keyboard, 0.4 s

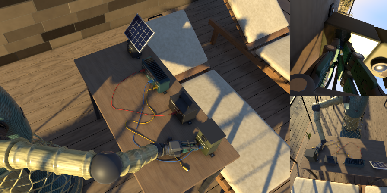R 288 1234 554, 98 7 16, 6 -100 3, 9. Base. Camera 1277, 1 81 59, 100 -1 0

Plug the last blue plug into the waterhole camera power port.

> d7 w4 x9
